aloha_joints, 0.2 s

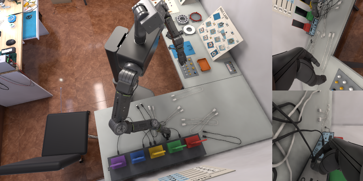R joints 4 57 -52 97 146 36 -137, 441 -346 821, 45 -53 -72, 78 63 2, 5, tips 13 27 104, 13 52 105, 5 37 54, -8 36 48, -18 35 44. L joints -41 68 2 138 38 -35 -23, 336 257 968, 39 18 -90, -42 91 0, 16, tips 13 -19 105, 13 -59 105, 5 -36 62, -8 -34 55, -18 -33 50. Torso joints 858. Base. Camera 278 -554 2103, -16 34 -93, 91 40 -1
[-0.707, 1.191, 0.039, 2.405, 0.660, -0.611, -0.407, 0.20, 0.013, -0.019, 0.105, 0.013, -0.059, 0.105, 0.005, -0.036, 0.062, -0.008, -0.034, 0.055, -0.018, -0.033, 0.050, 0.063, 0.986, -0.906, 1.695, 2.553, 0.620, -2.387, 0.06, 0.013, 0.027, 0.104, 0.013, 0.052, 0.105, 0.005, 0.037, 0.054, -0.008, 0.036, 0.048, -0.018, 0.035, 0.044, 0.858, 0.000, 0.000, 0.000]

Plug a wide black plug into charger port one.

[-0.705, 1.190, 0.037, 2.405, 0.660, -0.612, -0.407, 0.20, 0.013, -0.019, 0.105, 0.012, -0.059, 0.105, 0.005, -0.037, 0.062, -0.008, -0.034, 0.055, -0.018, -0.033, 0.050, 0.064, 0.986, -0.905, 1.691, 2.552, 0.618, -2.386, 0.00, 0.013, 0.042, 0.099, 0.015, 0.037, 0.100, 0.005, 0.038, 0.053, -0.008, 0.036, 0.048, -0.018, 0.035, 0.043, 0.858, 0.000, 0.000, 0.000]
